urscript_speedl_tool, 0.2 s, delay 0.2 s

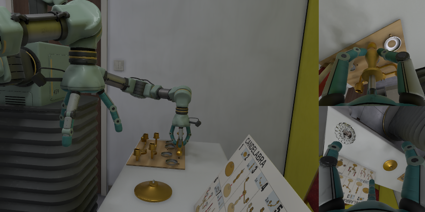R -169 156 536, 0 100 0, 10 0 99, 142, tips 0 -82 147, 71 41 147, -71 41 147. L 115 375 1113, -1 100 0, -6 0 -100, 28, tips 0 23 146, 19 -11 146, -18 -10 146. Base. Camera 464, 1 17 99, 100 -4 0

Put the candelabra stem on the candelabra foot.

speedl(in_tool([0.000, 0.000, 0.000, 0.00, 0.00, 0.00]), a=5) # right
rq_move(0) # right
set_thumb([0.000, 0.000, 0.000]) # right
set_index([0.000, 0.000, 0.000]) # right
set_middle([0.000, 0.000, 0.000]) # right
speedl(in_tool([-0.055, 0.126, -0.041, -0.01, 0.01, -0.67]), a=5) # left
rq_move(232) # left
set_thumb([0.000, 0.000, 0.000]) # left
set_index([0.000, 0.000, 0.000]) # left
set_middle([0.000, 0.000, 0.000]) # left
set_base([0.000, 0.000, 0.00])
